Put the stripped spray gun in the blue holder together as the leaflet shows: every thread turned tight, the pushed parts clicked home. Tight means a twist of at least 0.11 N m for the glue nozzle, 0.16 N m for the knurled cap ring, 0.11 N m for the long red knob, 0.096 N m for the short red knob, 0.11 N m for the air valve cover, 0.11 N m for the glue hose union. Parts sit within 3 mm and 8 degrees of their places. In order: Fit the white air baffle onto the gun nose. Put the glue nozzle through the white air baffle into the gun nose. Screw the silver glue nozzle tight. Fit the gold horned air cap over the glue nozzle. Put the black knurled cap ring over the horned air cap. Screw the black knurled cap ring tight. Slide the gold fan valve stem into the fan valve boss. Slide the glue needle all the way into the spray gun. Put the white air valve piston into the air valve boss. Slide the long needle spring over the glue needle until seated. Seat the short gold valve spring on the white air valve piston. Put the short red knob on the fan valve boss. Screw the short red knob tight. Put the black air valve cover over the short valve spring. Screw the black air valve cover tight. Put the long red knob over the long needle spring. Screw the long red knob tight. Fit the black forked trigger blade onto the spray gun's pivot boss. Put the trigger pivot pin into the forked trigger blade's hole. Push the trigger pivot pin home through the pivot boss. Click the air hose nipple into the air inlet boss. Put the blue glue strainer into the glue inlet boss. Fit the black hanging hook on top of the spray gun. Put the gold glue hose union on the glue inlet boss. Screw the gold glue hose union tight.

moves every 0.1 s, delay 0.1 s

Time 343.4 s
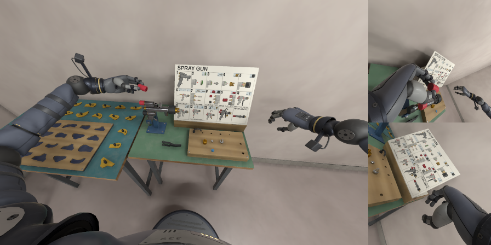C547 R604605341504591541449467579030t515524625i524569626m506569625r490540566l478539559e638557227 L449571366595512470472482406015t515469625i524440626m506439625r490457556l478458551e375575282

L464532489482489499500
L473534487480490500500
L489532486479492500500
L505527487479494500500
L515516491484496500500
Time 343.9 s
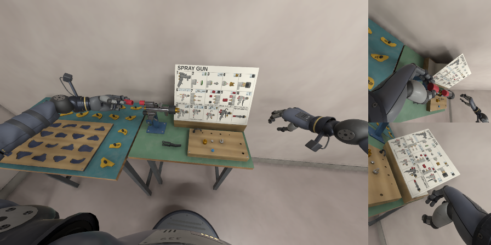C547 R605605341504591541449467579030t515524625i524569626m506569625r490540566l478539559e638557228 L433588361599503487490450414015t515469625i524440626m506439625r490457556l478458551e367568268

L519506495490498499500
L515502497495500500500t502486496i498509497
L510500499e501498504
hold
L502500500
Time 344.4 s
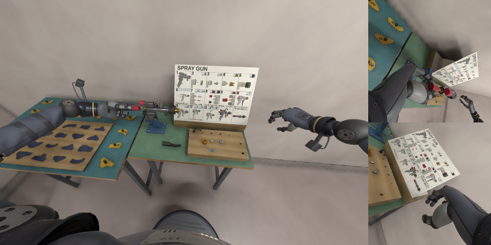C547 R604605341504591541449467579030t515524625i524569626m506569625r490540566l478539559e638557227 L440593358599500490493435424015t515469625i524440626m506439625r490457556l478458551e367567267

hold
hold
hold
L500499500500498499500
L501499501500496499500
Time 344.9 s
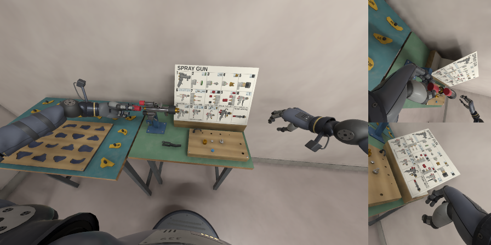C547 R604605341504591541449467580030t515524625i524569626m506569625r490540566l478539559e638557227 L441593358600500490493435424015t515469625i524440626m506439625r490457556l478458551e367567268

L505500500
L508500499
L508499499
L508499499
L506500499
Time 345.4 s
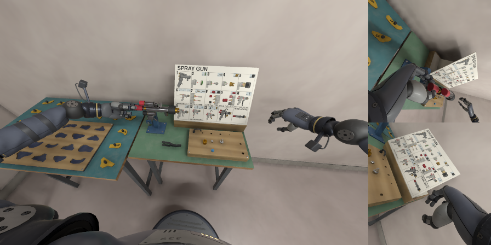C547 R604605341504591541449467579030t515524625i524569626m506569625r490540566l478539559e638557227 L444593358600500493495435424015t515469625i524440626m506439625r490457556l478458551e366567267

L504500500
L503500500
L503500500501500500500
L503500499509500499500
L504500499519500498500
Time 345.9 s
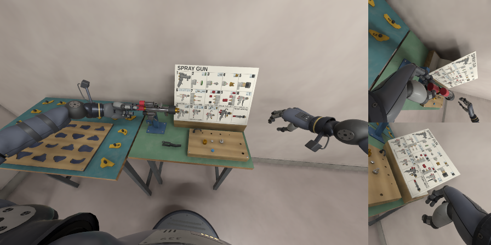C547 R605605341504591541449467579030t515524625i524569626m506569625r490540566l478539559e638557227 L446593358600499493494440420014t515469625i524440626m506439625r490457556l478458551e367568267

L505500499527500497500t502484495i498510496e504527490
L504500499529500497500t502482494i497511496m500507497e509543488
L503501498520500498500e509537489
L500500500510499499500
hold
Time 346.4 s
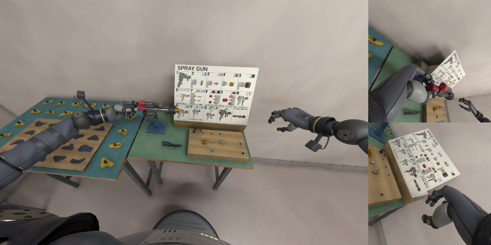C547 R604605341504591541449467579030t515524625i524569626m506569625r490540566l478539559e638557228 L447593358600498493493474404014t516469624i523440626m506440625r490457556l478458551e370582263

hold
L501500500t501480494i498512496
L503500500503500500500t501479493m500507497e505511499
L504499500519500499500i498513495e518539494
L503500500536500498500
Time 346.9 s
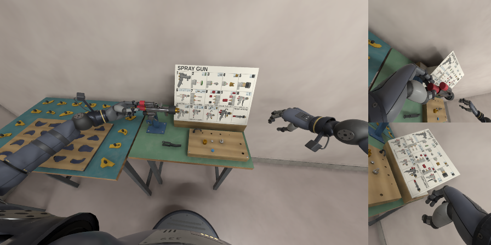C547 R605605341505591541449467579030t515524625i524569626m506569625r490540566l478539559e638557228 L447593358600498493493480402014t515469624i523440626m506440625r490457556l478458551e371584262

L502500499545499497500
L502500499549499497500
L502500499552499496500
L502500499553499496500e566536533
L502500500552499496500e561519543
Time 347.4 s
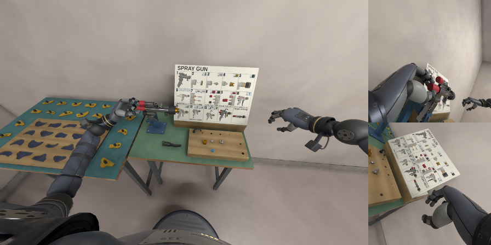C547 R605605341505591541449467580030t515524625i524569626m506569625r490540566l478539559e638557228 L447593358600498493496563423014t515469624i523440626m506440625r490457556l478458551e397616264

L502501499552499497500t501481494i498511496
L502501499553500497500t500491498i499505499m500503499
L502501500551500497500t500501500i500499500m500500499
L502501500519500499500t500502500i500499500m500499500
L502501500475501502500t500503500i500498500m500498500
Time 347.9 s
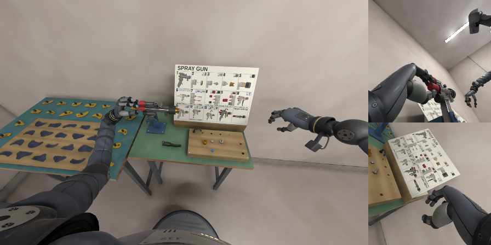C547 R605605341505591541449467580030t515524625i524569626m506569625r490540566l478539559e638557227 L447593357600498493502600499018t516470625i524437626m506438625r490457556l478458551e419615289

L501501499450502503500t500504500i499498499m500496500e480522450
L500500498443501503500t500506500i499495499m500495500r500501502l500501501
L500500499441501504500i500495499r500500504l501502505
L500500500441500504500t500502500r500501504l500501503e447486455
L500499500442500503500t500499500i500499500r500503504l501502505
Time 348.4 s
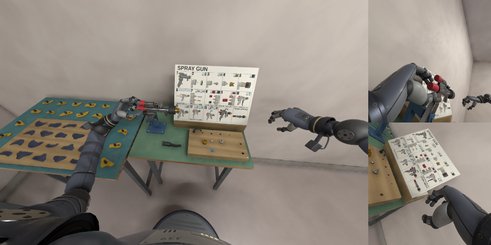C547 R604605341504591541449467579030t515524625i524569626m506569625r490540566l478539559e638557227 L448593358600499492494560420029t515476624i523432625m506432625r490457559l478459554e407621268

L500499499442500503500i500501500r500503504l500500503e429443481
L500499499443501504500r500502504
L501500500444501504500t500498500i500500501m500501500r500500504l501501503
L500500501445500504500t500494500i500504500m500505500l501501502
L498500501446500504500i500505500
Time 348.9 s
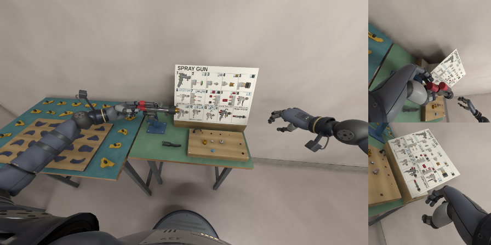C547 R605605341505591541449467579030t515524625i524569626m506569625r490540566l478539559e638557228 L448593357600498492491458410027t515474624i524432626m506433625r490460565l479461559e373590262

L498499500446501504500t500495500i500506500m500505500
L499501499444501504500t500500499i500505500m500507499
L500503498464501504500t500501500i500505500m499509498
L501503496508501501500i500506500m498509499
L501499497543500497500i500505500m499500500
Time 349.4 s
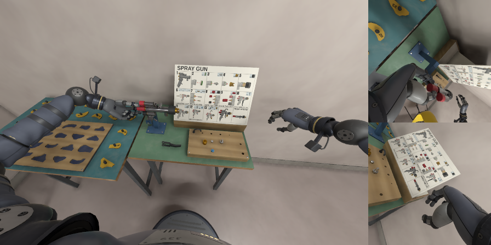C547 R604605341504591541449467580030t515524625i524569626m506569625r490540566l478539559e638557227 L447593358600498494496406465018t515473625i524440626m507439626r490460566l479461559e372575275

L500499497554500496500t500497499i500501499m500501499
L501498499554499496500t500490498i499506498m500504498r500499499l500500499
L502499500554499496500t501484495i498511496m500509496r500500497l500500497
L501499499554498496500t502480493i497514495m499510495
L500499499556498496500m499509496r500500497
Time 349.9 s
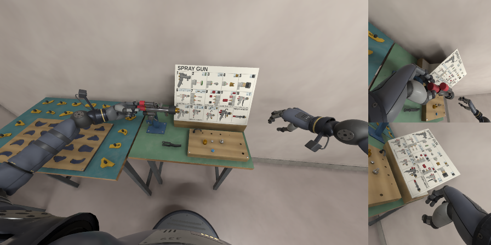C547 R605605341504591541449467579030t515524625i524569626m506569625r490540566l478539559e638557227 L448593357600498491491477403015t515470624i525439626m507441625r490460564l479461558e372588262

L499499499558498496500t502481494r500500497l501499498e568573503
L499500499559498495500l501499498
L499501499558499495500t502485496i498512496m500508497r500500497l501499498
L500501499558499495500t502488496i498511496m500506497l500500498e550511545
L500501499558499496500t501491498i499508498m500505498
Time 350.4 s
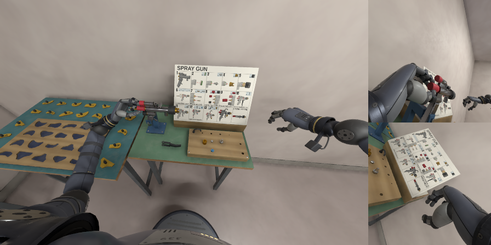C547 R604605341504591541449467580030t515524625i524569626m506569625r490540566l478539559e637557227 L447593358600499493496575434014t515469624i524439626m506441625r490460560l479460554e406621267

L500501499558499496500t500497499i499503499m500502499r500500501l500500501
L500501499550500497500t500501500i500499500m500499500
L500501499509501500500t500502500i500498500m500498500
L500501498466501503500t499504500i500498500m500497500e486518465
L499500497446501504500t499506500i499497499m500496499
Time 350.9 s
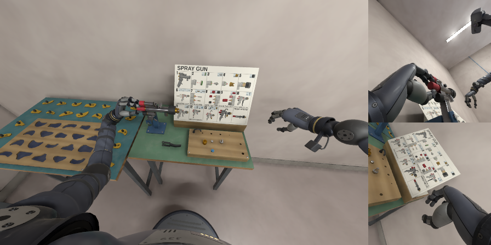C547 R604605341504591541449467580030t515524625i524569626m506569625r490540566l478539559e638557227 L447593358600498493500598478018t515470624i524435627m506437626r490460561l479460555e416618283

L499499498441501504500t500508501i499495499m500494500r500500502l500500502
L500500499441501504500t500503500i500496499r500499503e453497448
L500500499441500503500t500500501i500499499r500499503
L500499499441500503500t500498500i500501500r500500502l500500502
L501499499441500503500r500500502e428435486
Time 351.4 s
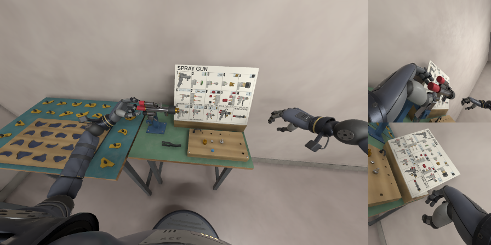C547 R604605341504591541449467579030t515524625i524569626m506569625r490540566l478539559e638557228 L447593358600498492493525404028t515475625i524432625m506432626r490459564l478460557e390612260

L502499499442501504500
L501500499444501504500t500496500i500503500m501504500r500500502l501501502
L500500500446500504500t500495500i500506500m501506500
L499500500446500504500
L498500500445500504500t500496500i500506500m500506500
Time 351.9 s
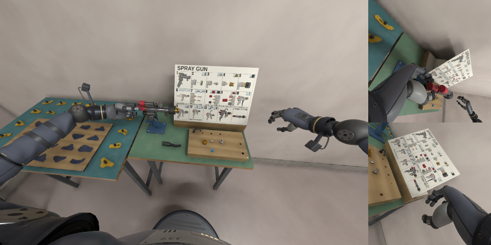C547 R604605341504591541449467579030t515524625i524569626m506569625r490540566l478539559e638557228 L448593357600497492492436423020t515471624i524436626m507436626r491460566l479461560e369580265

L499501500445501505500t500501500i500506500m499507499
L500503498476501503500i500506500m498510498
L501500498523500499500t501496499i500502499m499503498
L501499497548500497500t501486497i499503499m500505498r500500498l500500499
L500499497553500497500t500478494i498506498m499507497r500500497l500500497
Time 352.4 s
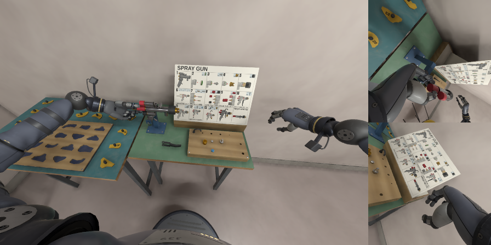C547 R604605341504591541449467580030t515524625i524569626m506569625r490540566l478539560e638557227 L447593358600498493494417445017t516472625i524441626m506439626r491460566l479461560e370575272

L501499499553499496500t500478493i498511496m499509496
L501500500552499496500t499480493i498514495m499511495r499500497l501500497
L500501500553498496500t499480493i498514495m500511495r499500497l501500497
L500501500556498496500
L499501500558498495500r500500497l500500498e570573505
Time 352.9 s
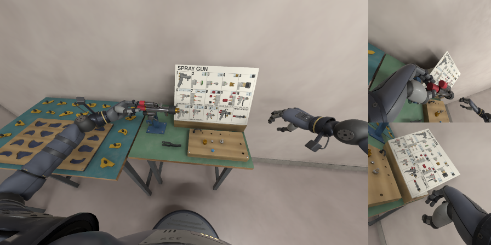C547 R605605341504591541449467579030t515524625i524569626m506569625r490540566l478539560e638557228 L448593357600499492492501400014t516468624i525440626m506439626r490460561l479461555e377597260

L499501500559498495500
L499502500559498495500r500499497l500500498
L499502500558499495500e549509546
L500501501558499496500
L500501501558499496500r500499498l500499499
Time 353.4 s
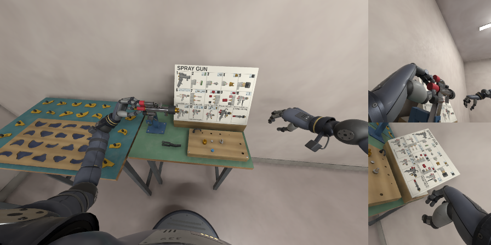C547 R604605341504591541449467579030t515524625i524569626m506569625r490540566l478539559e638557228 L447593358600499493499594466014t515468624i525440626m506439626r490459558l479461553e414619280

L499501501550499496500
L499501500528500498500
L499501500509500500500t499480493r500499499l500499499
hold
hold
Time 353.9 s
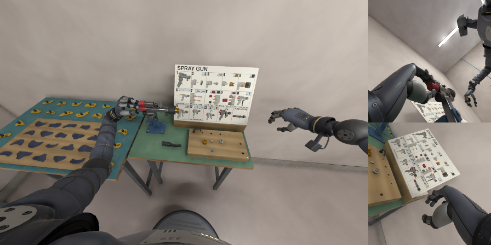C547 R604605341504591541449467579030t515524625i524569626m506569625r490540566l478539560e638557228 L447593358600498493503599513014t516468624i525440626m506439626r490458556l478459551e419612293

Lt499487496i498509497m500507497
Lt500497499i499502499m500502499
L499500500t500501500i500499500m500499500
Lt500503500i500498500m500498500
Lt500504500i500497500m500497500
Lt500506500i500494499m500494499r500501501l500501501
Lt499509500i499494499r500501504l500500503
Lt499509501l500501503
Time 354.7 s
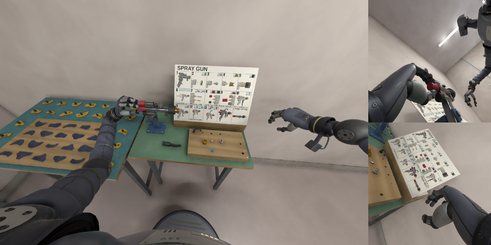C547 R604605341504591541449467579030t515524625i524569626m506569625r490540566l478539559e638557228 L447593358600498493503599513021t516470624i525434626m506433626r490458557l478459551e419612293

Li499499500m500499500r500501507l501501506
Lt500499500m500501500
L501500500493500500500t500497500r500501504l501501504
L501500500471501502500r500500502l500500502e490518471
L500500499451501503500t501498500r500500502
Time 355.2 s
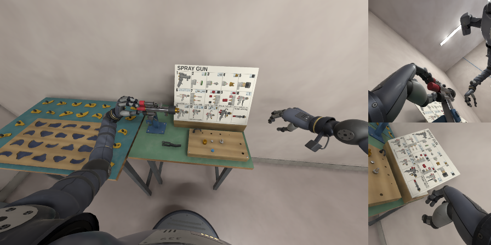C547 R604605341504591541449467580030t515524625i524569626m506569625r490540566l478539560e638557227 L447593358600499493501600494029t514476624i524432625m506432626r490460565l479461559e417615288

L500499498443501503500t501498500l500500501
L500498498442500503500e464508445
L500499499442500503500
L500500500442500503500
L500499500442501503500e431452475
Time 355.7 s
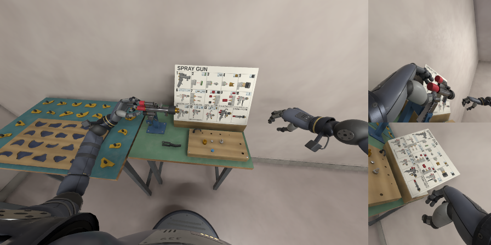C547 R604605341504591541449467579030t515524625i524569626m506569625r490540566l478539559e638557228 L447593358600498492494551414027t515474624i524432625m506432625r490460566l479461560e402619266

L500499499442501504500t500501500
L501499499444501504500
L501499500447500504500t500496500i500504500m500505500
L499500501447500504500i500505500
L498500501447500504500t500495500i500505500m500506500
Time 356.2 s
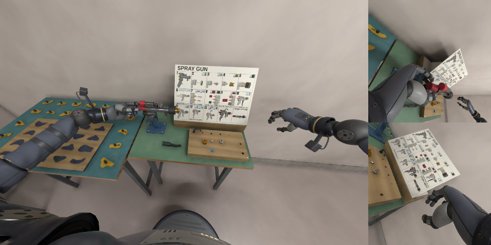C547 R605605341504591541449467579030t515524625i524569626m506569625r490540566l478539559e638557228 L448593357600497492492451413023t515472624i524434625m506435626r490460566l479461560e371584263

L498500501445501505500t500496500i500505500m500501500
L499501500446501505500t500496500i500505500
L500501499481500502500t501500500i500503500
L501500499527500498500t501493498i499502499m500506498r500500499
L501500498549500496500t502484495i499505498m499509497r500500497l501500497
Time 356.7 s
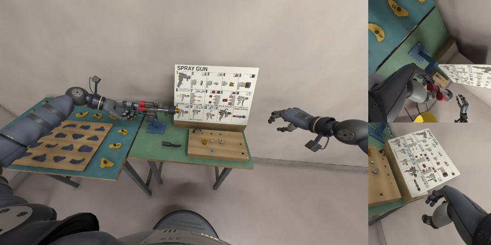C547 R604605341504591541449467580030t515524625i524569626m506569625r490540566l478539560e638557227 L447593358600498493495408460018t515471625i524439626m506436626r490460566l479461560e371574275

L500499498553499497500t501478493i498508497m499510496
L501500499553499497500t500480493i498510496r500500497
L501500500553499496500i498511496m500510496r500500497l501500497
L500500500554498496500t499482493
L499500500556498495500r500500497e558582492
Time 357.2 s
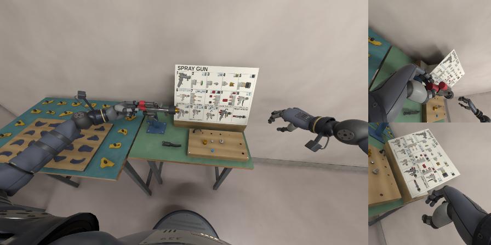C547 R605605341504591541449467579030t515524625i524569626m506569625r490540566l478539560e638557228 L448593357600499491491483402014t517468624i523438625m506439625r491460562l479461555e373589262

L499501500557498495500r500500497l500500498
L499501501558498495500t499486496i499508498m500508497l500500498
L499501501558498495500r499499498e560528536
L499501501558499495500t499484495i499509497r499499498l500499499
L499501501558499496500t499490497i499505498m500505498r500500499
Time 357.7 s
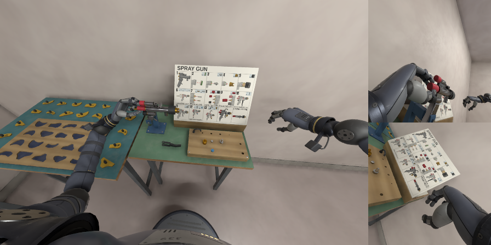C547 R604605341504591541449467579030t515524625i524569626m506569625r490540566l478539560e638557228 L447593358600498493498585448015t516468624i524439625m506438626r490460558l479460553e410620274

L499501501558499496500t500498500i500501500m500501500r501501501l500500501
L499500501540499497500t500501500i500499500m500499500l500501501
L499500500495500501500t500503500i500498500m500498500r500500501e495502495
L499500499458501504500t498504500i499497500m500496500
L499500498443501504500t498505500i499496500m500496500e470518444
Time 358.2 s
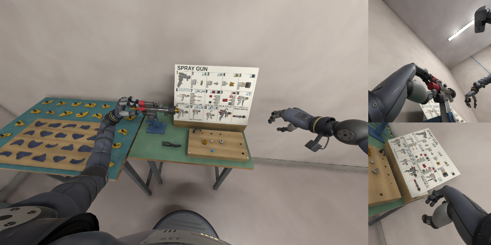C547 R604605341504591541449467580030t515524625i524569626m506569625r490540566l478539560e638557227 L448593357600499493500598482018t516469624i524436626m507436626r491460559l479461553e417616287

L499499499441501503500t500505500
L499500500441501503500t500502500m500498500r500500502l501500502e449490452
L500500500440500504500
L500499499440500504500m500499499r500500503l500500503
L500499499442500503500i501500500r499499503l500500503e431427492
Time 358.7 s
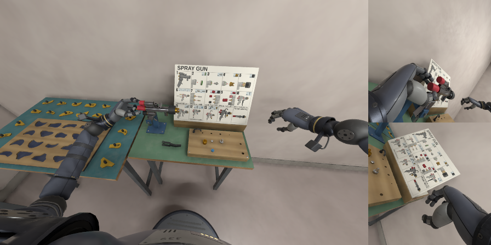C547 R604605341504591541449467579030t515524625i524569626m506569625r490540566l478539560e638557227 L448593357600499492492529405027t516474624i523432626m507432626r491460561l479461555e394615262

L501500500444500504500r499499503l500500503
L500500501447501504500t499495500i500506500m500505500r500500504l500500503
L498500501448500504500i500506500m500504500r500500503
L498500500449500504500i500506499m500505500
L498500500447500504500t500496500i500506499m500505500
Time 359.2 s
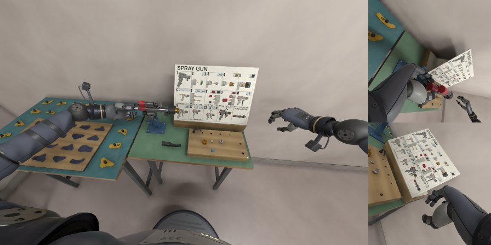C547 R604605341504591541449467580030t515524625i524569626m506569625r490540566l478539559e638557227 L448592357600497492492434426019t515471624i524437626m507436625r490460566l479461559e369577266

L499501500447501504500t501499500i500502500m500501500
L500500500481501502500t501491497i499505498m499504498r500500499l500500499
L501499500527500499500t503483494i498508497m499505497r500500497l501500497
L500499498549499497500t503481494i498508497m499506497
L499500498551499497500r500500497l501499497
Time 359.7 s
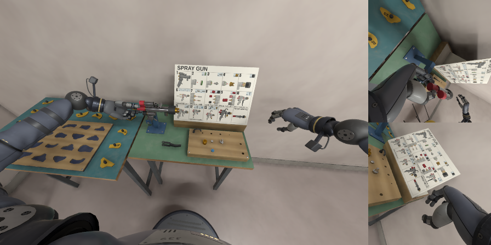C547 R604605341504591541449467579030t515524625i524569626m506569625r490540566l478539560e638557228 L448592358600498492493424435015t516468624i524438625m506438624r490460564l479461557e369574269

L500500500550499497500t500483494i498511496m500507497r500500497l501500498
L501500500550499496500l500500498
L500501500551498496500r500500497l500500498
L499501500554498496500
L499501500557498495500r500499497l500499498e568576503
